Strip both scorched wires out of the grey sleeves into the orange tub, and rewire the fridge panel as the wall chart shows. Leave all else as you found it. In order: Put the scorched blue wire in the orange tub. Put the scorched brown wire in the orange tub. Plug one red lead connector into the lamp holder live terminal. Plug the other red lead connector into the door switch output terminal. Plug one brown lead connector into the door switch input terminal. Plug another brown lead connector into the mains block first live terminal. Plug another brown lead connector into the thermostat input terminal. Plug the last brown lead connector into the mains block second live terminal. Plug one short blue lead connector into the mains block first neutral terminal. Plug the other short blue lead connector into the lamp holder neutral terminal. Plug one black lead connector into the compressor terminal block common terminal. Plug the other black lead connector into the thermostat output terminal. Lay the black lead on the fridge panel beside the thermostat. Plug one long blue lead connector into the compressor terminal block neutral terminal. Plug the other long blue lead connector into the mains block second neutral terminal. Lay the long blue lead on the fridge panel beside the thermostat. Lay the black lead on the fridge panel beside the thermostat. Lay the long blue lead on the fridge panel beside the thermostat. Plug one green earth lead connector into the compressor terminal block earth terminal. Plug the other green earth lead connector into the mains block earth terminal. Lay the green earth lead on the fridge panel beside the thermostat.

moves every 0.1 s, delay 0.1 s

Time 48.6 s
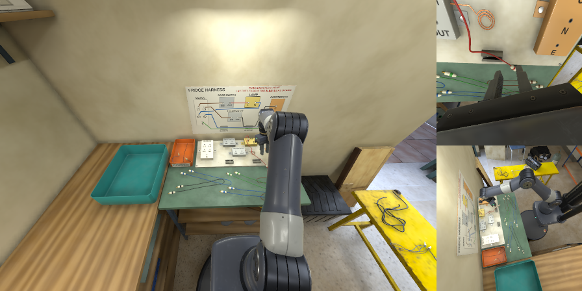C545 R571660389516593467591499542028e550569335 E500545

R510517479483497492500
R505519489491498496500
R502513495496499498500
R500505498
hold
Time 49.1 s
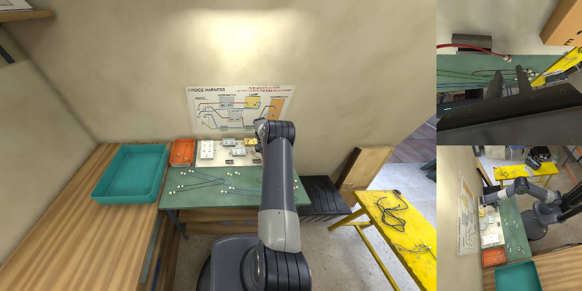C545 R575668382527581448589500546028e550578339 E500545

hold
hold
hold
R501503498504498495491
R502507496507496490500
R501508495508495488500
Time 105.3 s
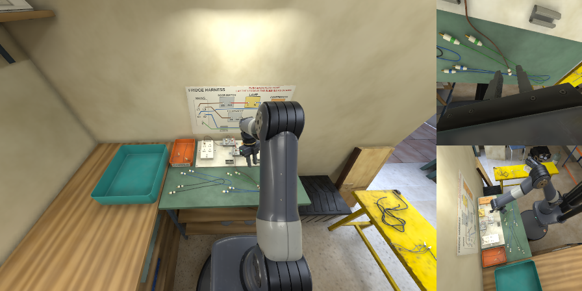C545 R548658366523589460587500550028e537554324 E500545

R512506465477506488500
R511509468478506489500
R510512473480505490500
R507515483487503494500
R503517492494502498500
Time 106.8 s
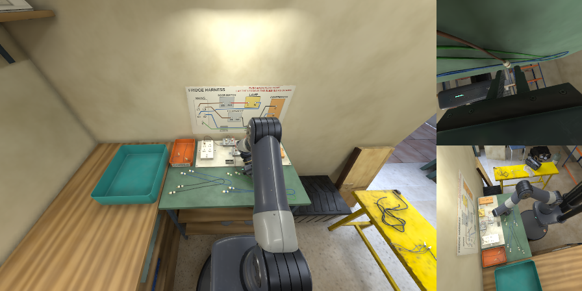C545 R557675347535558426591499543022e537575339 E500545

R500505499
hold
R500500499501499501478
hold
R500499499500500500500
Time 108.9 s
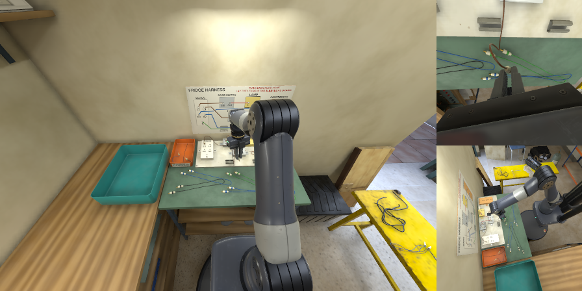C545 R524648380505599484594500533010e530547317 E500545

R464507539523504508500
R464512538523504508500
R465514537522503507500
R466513537522503506500
R465513537523503506500
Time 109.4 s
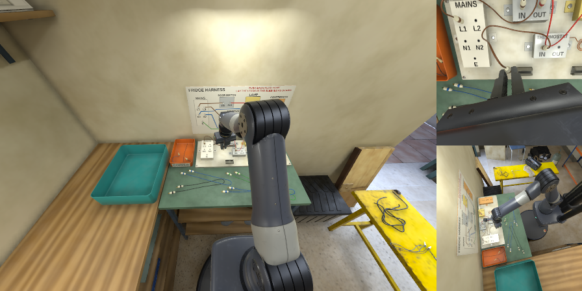C545 R504653401492596525596500527010e524550318 E500545

R466514536522503506500
R471515532518502505500
R477516528514501504500
R485517522508501502500
R493515514
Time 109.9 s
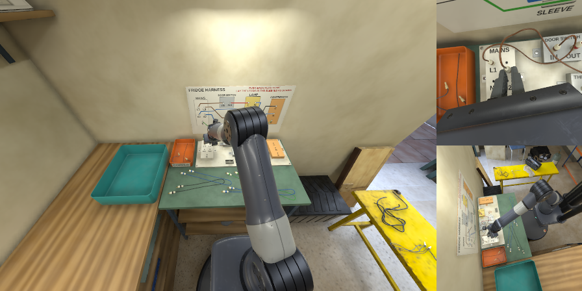C545 R488661419486582555597501523010e516560326 E500545

R499509506501500500500
R501503501
hold
hold
R501502499
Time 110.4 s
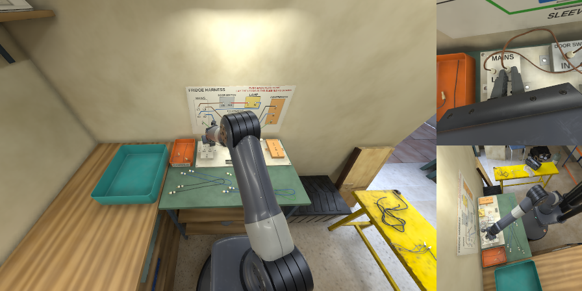C545 R487664422486581557597500523010e516562327 E500545

R502504499
R502505499
R501504499
R501505499500500500500
R501505499
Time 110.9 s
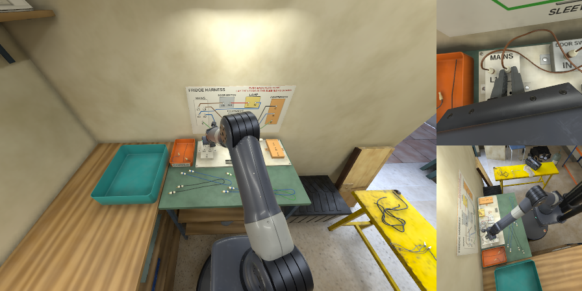C545 R487666423486581557597501523010e516564328 E500545

R501505499
hold
hold
R501506499
R501509499
R501512499
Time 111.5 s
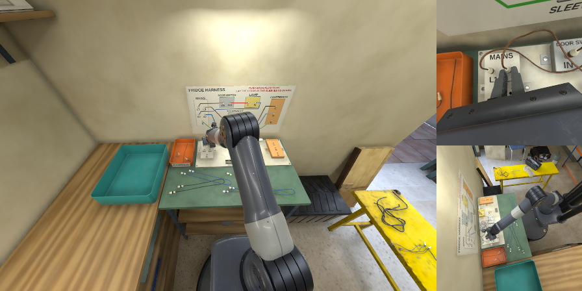C545 R487667423486581558597501523010e515564329 E500545

R501514499
hold
hold
R501504498
R501498498
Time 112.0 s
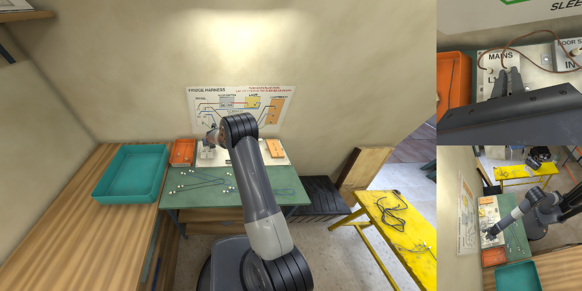C545 R487668423486580558597501523010e515565329 E500545

R501497498
hold
hold
R501498498
R501499499500500500513
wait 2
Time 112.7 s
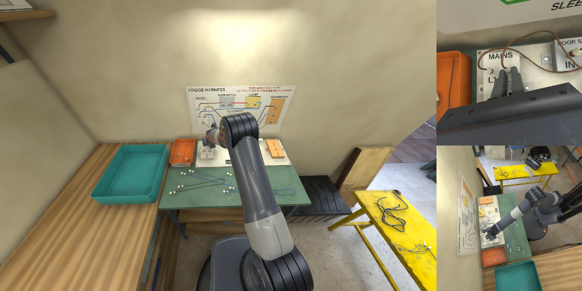C545 R487668422486581557597500523015e515565329 E500545

R501499499
R501496498500500500504
R503481491498503500500
R504467484496506500500
R504468484491512499500
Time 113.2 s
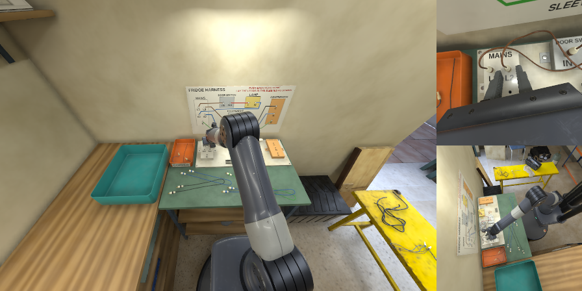C545 R488665421487582556598501521027e516562327 E500545

R502478487486519498500
R499485486484522499500
R497489484485521500500
R493494483484521502500
R490500482484521503500
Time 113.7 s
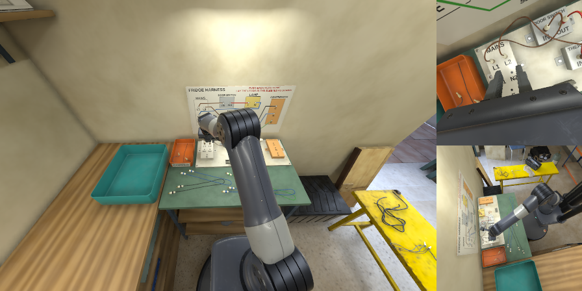C545 R487653412504594533599501484027e512559324 E500545

R490503482485521504500
R490503482486521506500
R489503482486521507500
R489504482486521508500
R489504483487521509500
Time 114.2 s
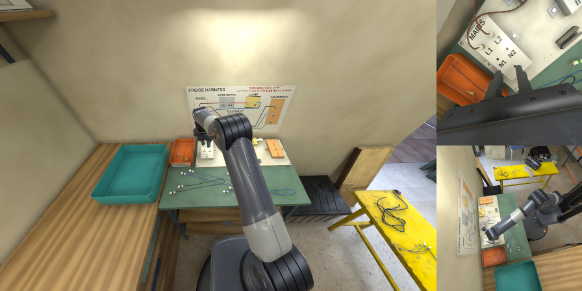C545 R481655402501600504584501446027e510566328 E500545

R490503483488521510500
R490502482489520511500
R490503482490520512500
R489503483491521513500
R490503483492521513500
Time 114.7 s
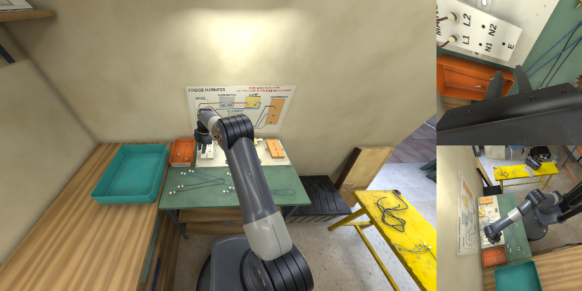C545 R474657393478597486557501418027e514565329 E500545

R490503482493521514500
R489503482494520515500
R489502483496521515500
R489502483497521515500
R489503481498521516500
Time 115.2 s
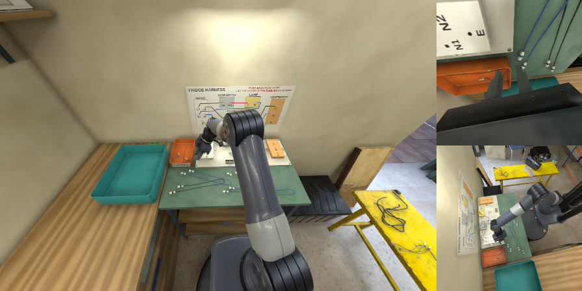C545 R468659384448585491519501402027e519558325 E500545

R490503482499520516500
R491506484500520516500
R492510486501520515500
R495515491501515510500
R498516495501508505500
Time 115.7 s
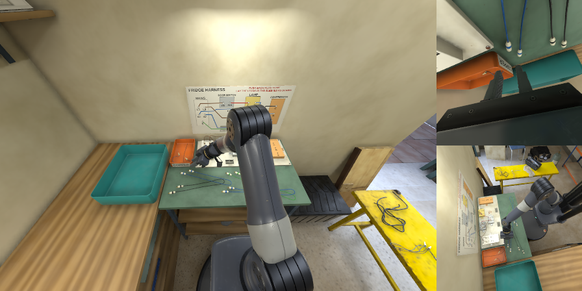C545 R462664376427567514481500402027e519555323 E500545

R500510498501503503500
hold
hold
hold
hold
hold
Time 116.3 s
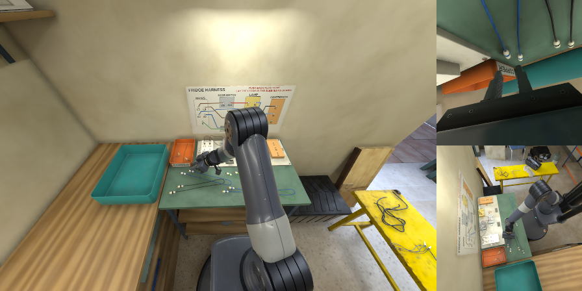C545 R462668375425564518477500403027e519557324 E500545

R500499499
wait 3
R497508499500501500494
R495516499
R495518499
R497515499
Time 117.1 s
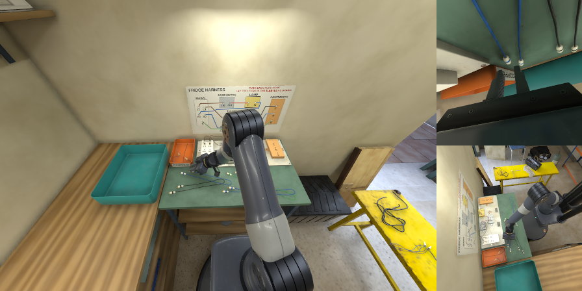C545 R460673375425564519476500403021e516561327 E500545

R499512499
R500508499
R501504499
hold
R501500499
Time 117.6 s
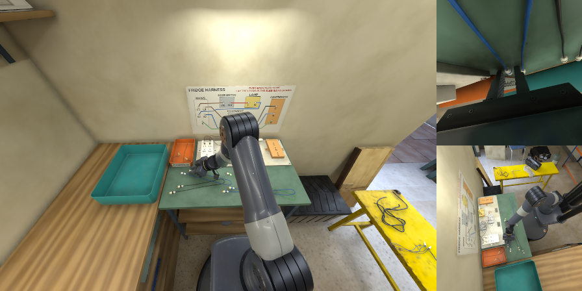C545 R459677375425564519476500403021e515564329 E500545

R501500499500501500478
hold
hold
hold
hold
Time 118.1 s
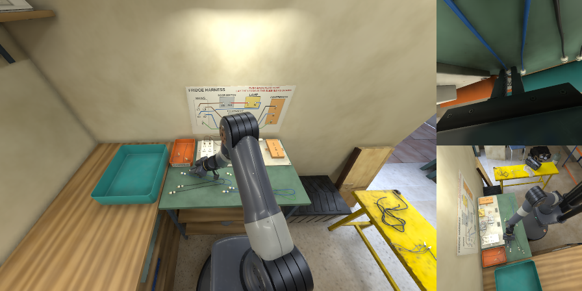C545 R459677375425564519475500403010e515564329 E500545

hold
R500482500499493495500
R501464501498486489500
R503459503498482485500
R504463505499480482500
R505465506501479481500
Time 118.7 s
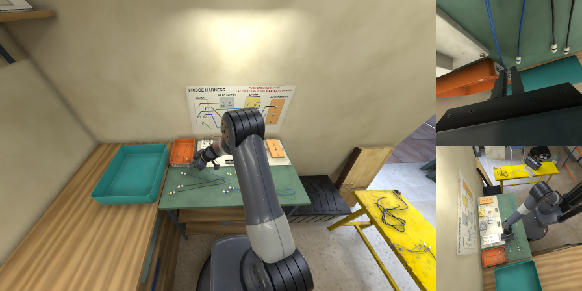C545 R460664376435576503496500400010e516555321 E500545

R505466506502479481500
R505466507503480482500
R505466506504480483500
R505466506506479483500
R505466507508478483500
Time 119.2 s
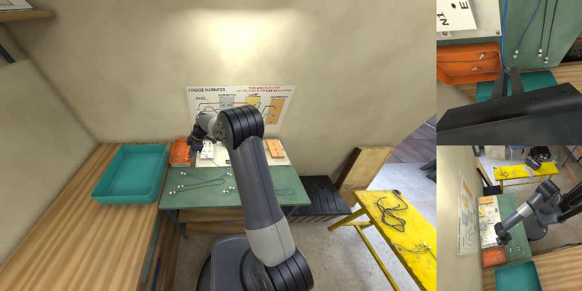C545 R462647379464592489531501405010e513553318 E500545

R507468510509479484500
R509471514510479485500
R513479520511479486500
R516488525512479487500
R516498527513480488500
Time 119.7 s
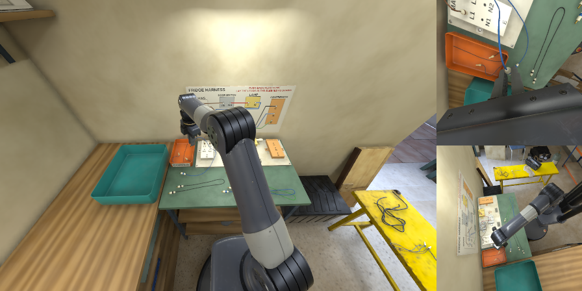C545 R467631388499600500570501428010e507554316 E500545

R516507527514480489500
R515516524515479490500
R512522518516479491500
R509528514518479493500
R507531510518480495500
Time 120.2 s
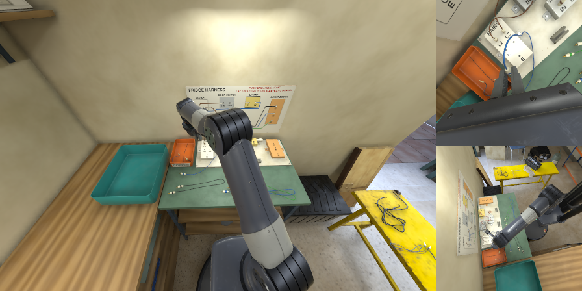C545 R475639402513594531592500461010e507553315 E500545

R507532508518479496500
R506531508518479497500
R506532509516482499500
R505532510513485500500
R503528510507491501500
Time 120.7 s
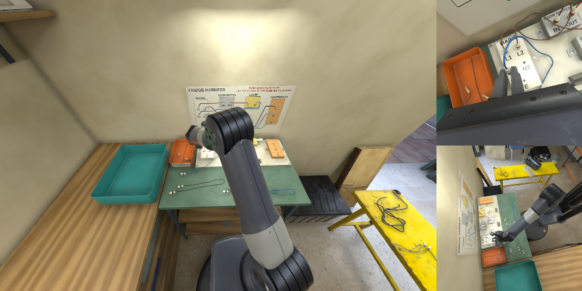C545 R478656408502578562600500497010e507555317 E500545

R501521509502497501500
R501511505
hold
hold
hold
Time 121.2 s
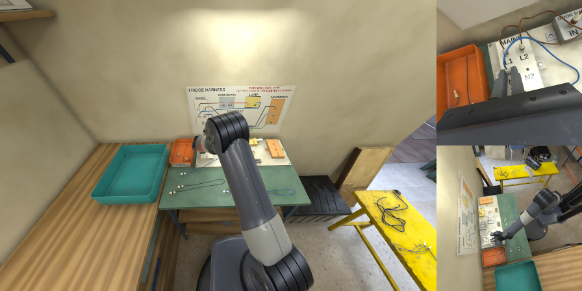C545 R478664411498576565600501502010e506559321 E500545

hold
hold
hold
R502499500
hold
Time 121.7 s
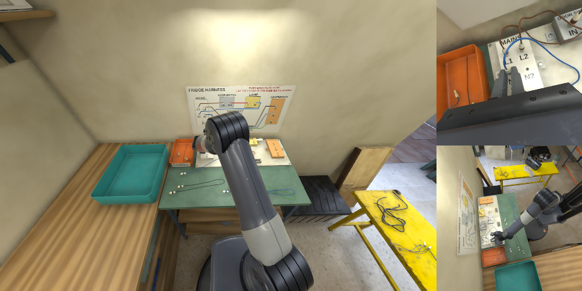C545 R478664411498576565600501502010e507559321 E500545

hold
hold
R500501499
R500504498501500500500
R501505498
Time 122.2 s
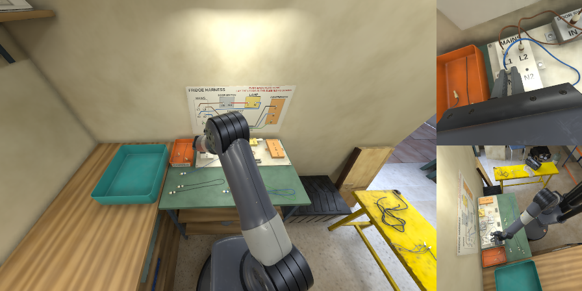C545 R478665411498576565600501502010e506560321 E500545

R501504499
R501505499
R501505499
R501504499
hold
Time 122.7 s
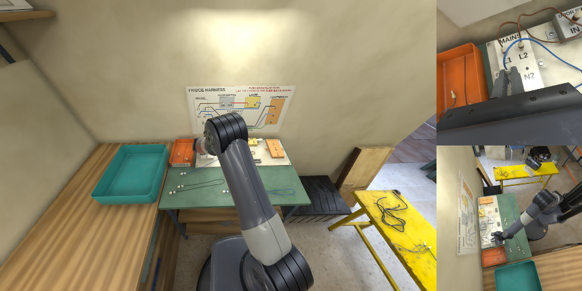C545 R478666412498575566600501502010e506561322 E500545

hold
R501506499
R501509499
R501511499
R500513499
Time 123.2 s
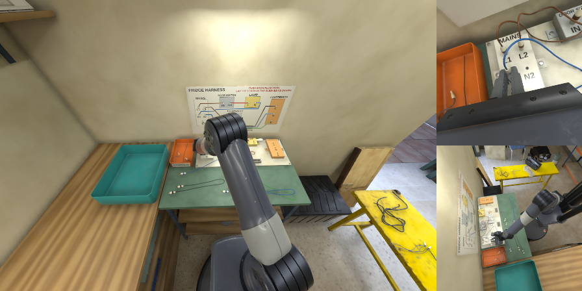C545 R478668412498575566600501502010e505562323 E500545

R501510499
R501509499
R501504499
R501498499
R501497499
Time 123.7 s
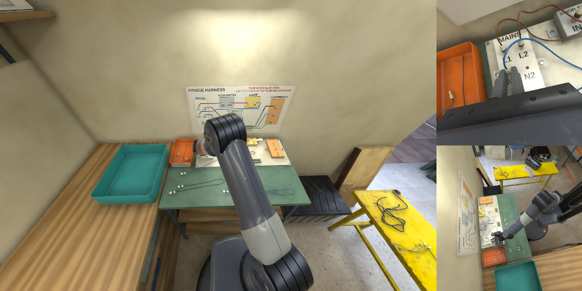C545 R478668412498575566600501502010e506561322 E500545

hold
hold
R501498499
R501499499500500500514
hold
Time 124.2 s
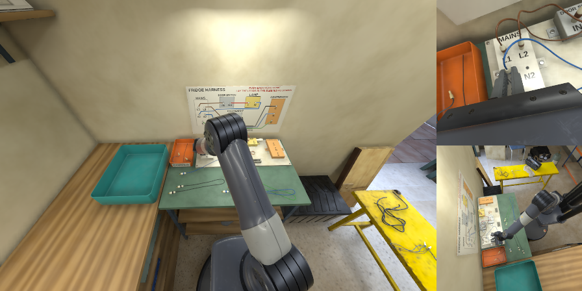C545 R478668411498576565600501502012e506561322 E500545

hold
hold
R501496497500500500504
R501481489498502500500
R501467482494506500500
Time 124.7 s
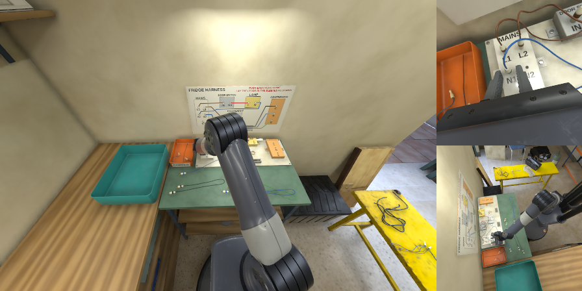C545 R478665409499576564600500501028e506558320 E500545

R502469482488511501500
R500479484482515502500
R495487484479517503500
R491493482479517504500
R489498482479517506500
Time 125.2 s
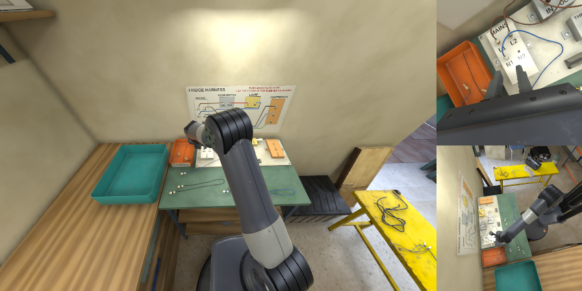C545 R476654400509593536596501474028e506555317 E500545

R487501482480518507500
R487504483481517508500
R486504483481517509500
R486504483482518511500
R487504483483518512500
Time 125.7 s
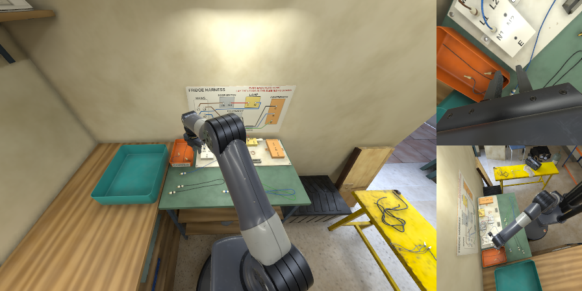C545 R468656391498600499582501443028e505563323 E500545

R487504483484517513500
R487503484485517514500
R487504484485517516500
R487504483486517517500
R486503483488518517500
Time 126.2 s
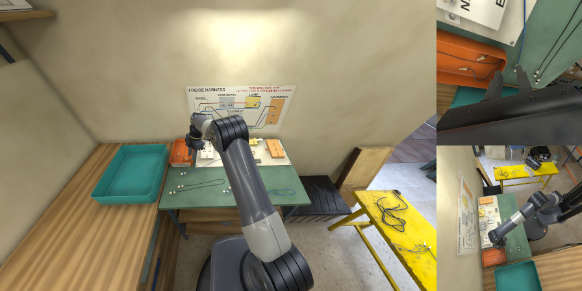C545 R460658382467591476559501420028e509566327 E500545

R487503483489518517500
R487504483490517518500
R487504483492517519500
R488506484493517520500
R490510486494517519500
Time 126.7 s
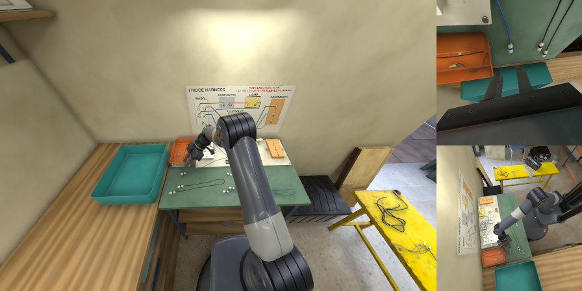C545 R452661374430568479530500404028e514564328 E500545

R493515491497512513500
R497516495499506508500
R500511498499503504500
R501503499
hold
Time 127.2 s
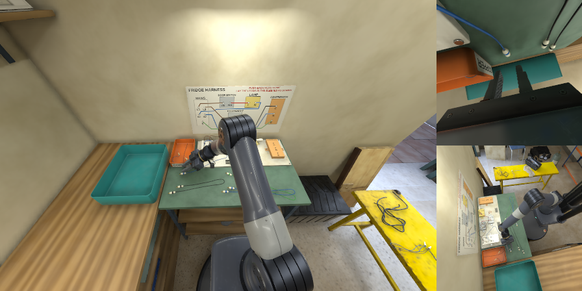C545 R450667371419557486517500401028e514567331 E500545

hold
R498507498501498495494
R497515497503497489500
R496518496503497489500
R498516496502498491500
R499513498501499494500
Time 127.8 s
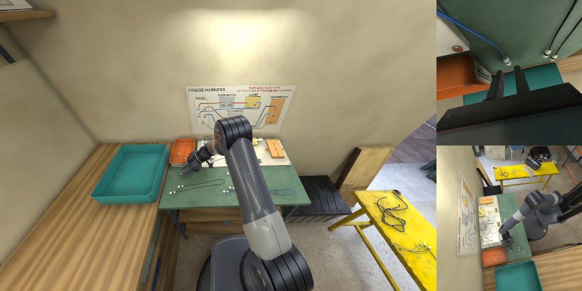C545 R448674370428568485521500402022e510569330 E500545

R500509499
R501505499
hold
hold
R501500499500500500478
hold
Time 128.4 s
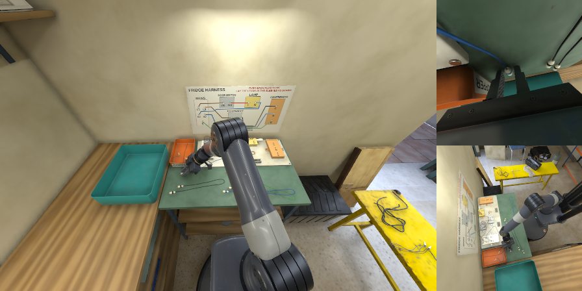C545 R448677370431571485522500402022e509570330 E500545

hold
hold
hold
hold
R503479501501496497500
R506458504502493493500
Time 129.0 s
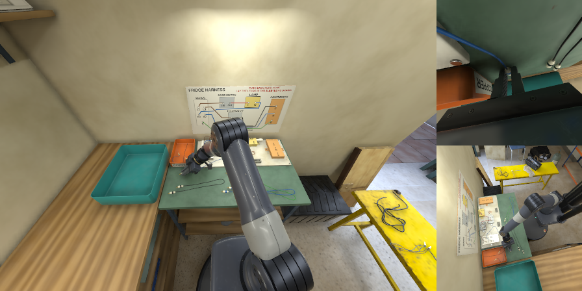C545 R448677370431571484522500403010e510568329 E500545

R511450510503491491500
R515453515503489490500
R518453517503488489500
R519454517504488489500
R523456519505488490500
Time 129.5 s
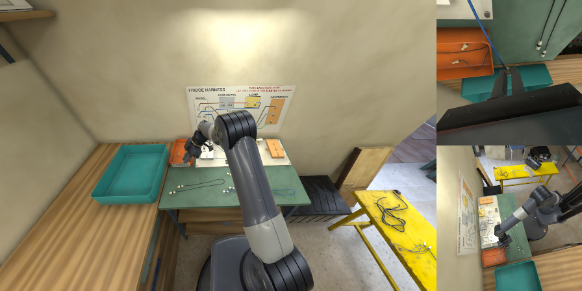C545 R455651377449583477541500409010e513558323 E500545

R527459520506488490500
R532462520507488490500
R534466520507488490500
R538468521507488490500
R541471521507488491500
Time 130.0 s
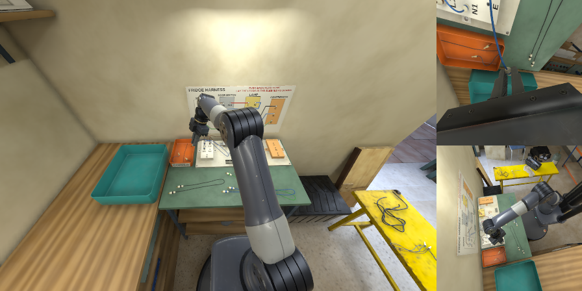C545 R472630389472594479561501420010e517557323 E500545

R542473521508488491500
R542473521509487491500
R542472521509487491500
R543473521509488492500
R544476520510488493500
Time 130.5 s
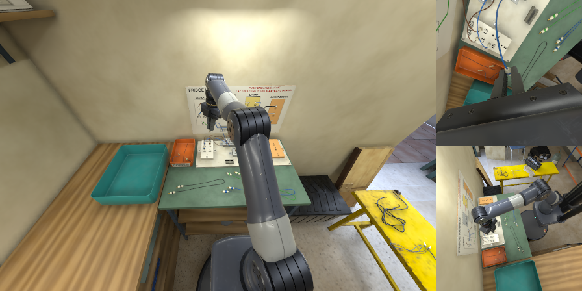C545 R495615401491599491578501437010e522557325 E500545

R546478519511488493500
R548481518511488493500
R549486516511488494500
R551489515511488494500
R552492513511488495500
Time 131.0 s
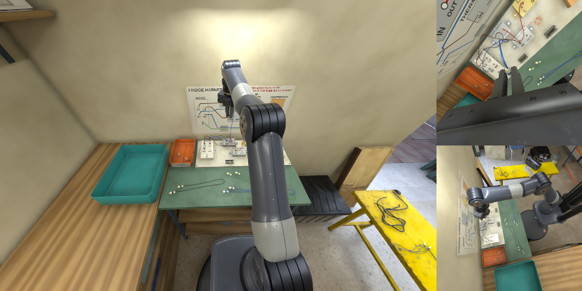C545 R521605411504599510590501457010e531551321 E500545

R552497512512488496500
R553502510512488496500
R550509509512488496500
R546517510512488497500
R539527509512489498500
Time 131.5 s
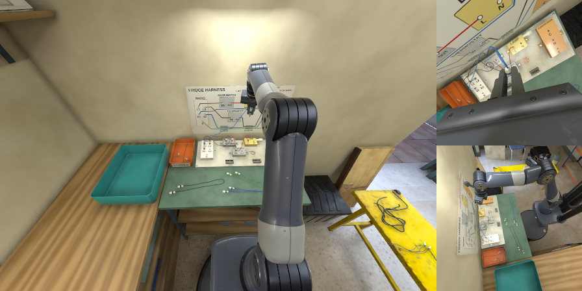C545 R549607418506594533598501479010e542545314 E500545

R531535509512489498500
R521542508512489499500
R513547507511489500500
R507549507512488500500
R502549506512488501500
